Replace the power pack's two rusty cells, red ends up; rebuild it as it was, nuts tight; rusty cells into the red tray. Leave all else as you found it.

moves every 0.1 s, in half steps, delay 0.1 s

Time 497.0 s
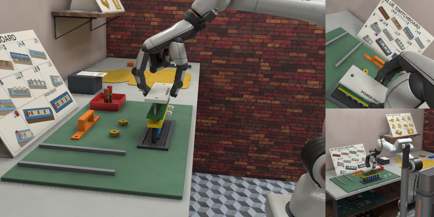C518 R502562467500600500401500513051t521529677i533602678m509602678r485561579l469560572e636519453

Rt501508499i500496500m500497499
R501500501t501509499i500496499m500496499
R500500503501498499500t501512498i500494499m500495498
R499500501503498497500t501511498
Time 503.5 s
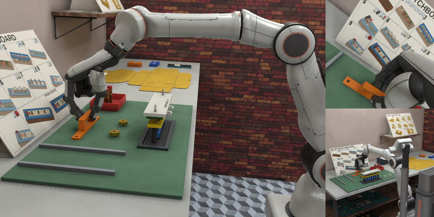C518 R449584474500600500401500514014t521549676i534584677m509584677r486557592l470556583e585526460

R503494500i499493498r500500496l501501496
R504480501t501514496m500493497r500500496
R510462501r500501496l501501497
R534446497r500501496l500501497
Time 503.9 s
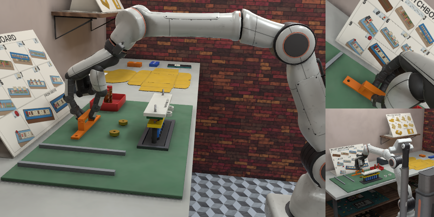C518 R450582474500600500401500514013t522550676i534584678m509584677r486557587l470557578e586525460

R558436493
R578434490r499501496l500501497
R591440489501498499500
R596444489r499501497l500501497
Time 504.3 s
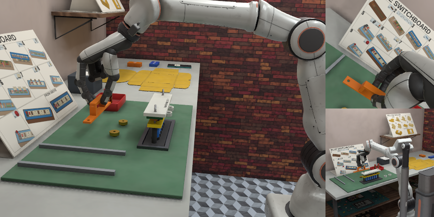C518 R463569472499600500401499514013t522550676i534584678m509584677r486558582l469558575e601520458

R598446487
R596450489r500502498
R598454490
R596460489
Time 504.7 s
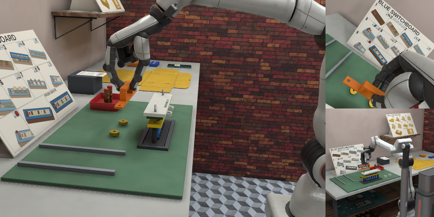C518 R486556469499600500401499513013t522550676i534584678m509584677r486560580l469559572e620518455

R591468489
R568490492
R540510497
R518514499
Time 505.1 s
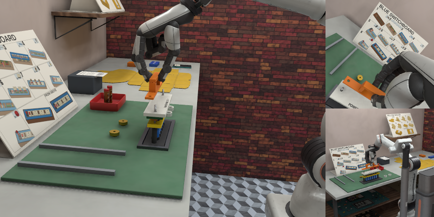C518 R501553467499600500401499514013t522550676i534584678m509584677r486560580l469559572e634518454

hold
hold
hold
R499500501499498499500
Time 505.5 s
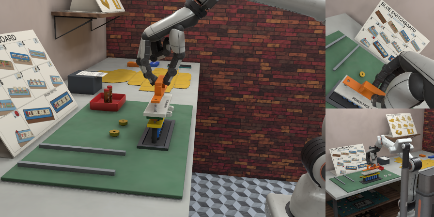C518 R502554467500600500401500513013t522550676i534584678m509584677r486560580l469559572e634519454

R499502501497498500500
R500508500
R501514499
R501520501
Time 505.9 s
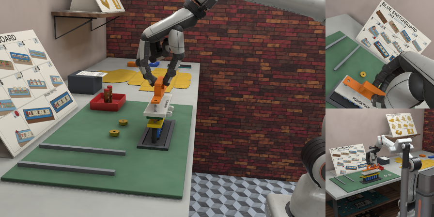C518 R502555467500600499401500512013t522550676i534584678m509584677r486560580l469559572e634519453

R501522501
R501520501
R500514500
R500506500
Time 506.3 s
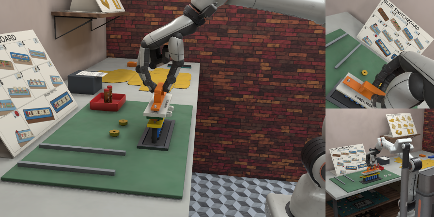C518 R502560467500600499401500513013t522550676i534584678m509584677r486560580l469559572e635519453

R501502501
hold
hold
Rt500510497i499494498m500495498
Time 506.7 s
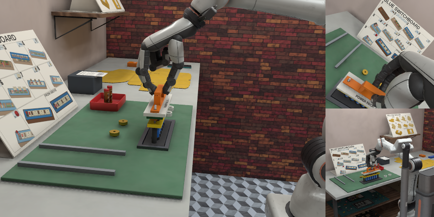C518 R502561467500600499401500513013t522550676i534584678m509584677r486560580l469559572e635519453

Rt500503499i500498499m500498499
R500498500t500499500i500501500m500501500
Rt500499500i500502500
Rt500499500i500502500m500502500
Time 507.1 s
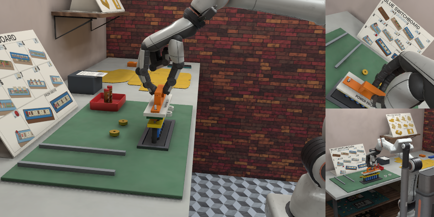C518 R502561467500600499401500513016t521548676i534585677m509585677r486560580l469559572e635519453

Rt500498500i500502500m500503500
Rt500494500i500506500m500506500r500499502l500499502
Rt500493500i500506500m500506500r500496504l500499504
Rr500498508l500498504
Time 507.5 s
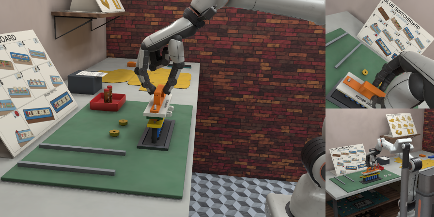C518 R502561467500600499401500513025t521544676i534590677m509590677r486559581l469559574e635519453

Rt500497501m500502501r500499506l501498508
R501496501i500501501r500500504
R501484501r500500503l500501504
R500472500r500500503l501500502
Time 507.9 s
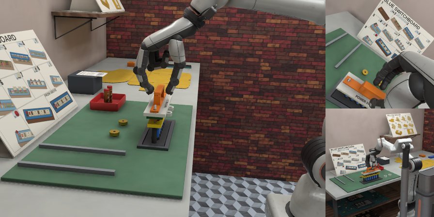C518 R502560467500600499401500512032t521540677i534593678m509593678r486557588l469556582e635519453

R496462499r500500503
R489458497r500500503l501499501
R463468491r500500503l500499501
R438482486500500500500l500499501
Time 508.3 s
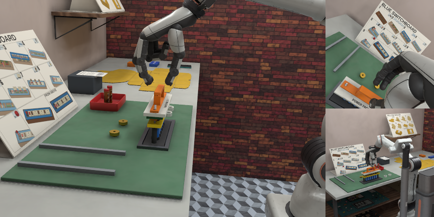C518 R499552466500600499401500513032t521539677i534593678m509593678r486557592l470556583e629518454

R417494481
R412500480
R422504481
R441510486
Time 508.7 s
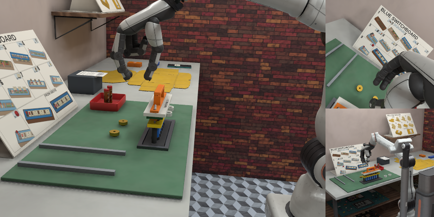C518 R482551462501600500401501513032t521540677i534593678m509593678r486557594l469555584e611518456

R459534490
R472562494
R483584497
R490594499
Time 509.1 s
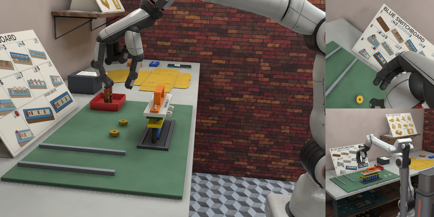C518 R473560460501600499401501512032t521540677i534593678m509593678r486557594l469555584e607519456

R496594499
R499586499501502501500
R500564500
R503544500
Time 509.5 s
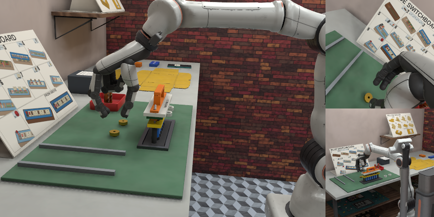C518 R471580460501600500401501513032t521540677i534593678m509593678r486557594l469555584e608519456

R504520501
hold
R501498501
hold
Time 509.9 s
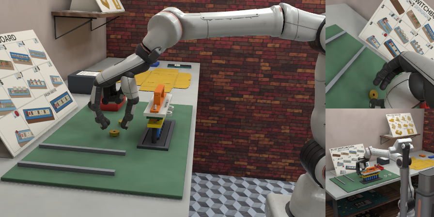C518 R472584460500600500401500513032t521540677i534593678m509593678r486557594l469555584e609519456

R501502501
R501512501
R501526501
R501528501
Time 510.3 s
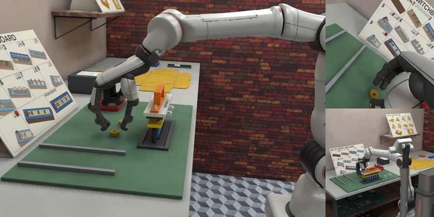C518 R472587460500600500401500513032t521540677i534593678m509593678r486557594l469555584e608519456

R501522501
R501510501
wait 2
R501504501t500506500i500494500m500494500
R501506501
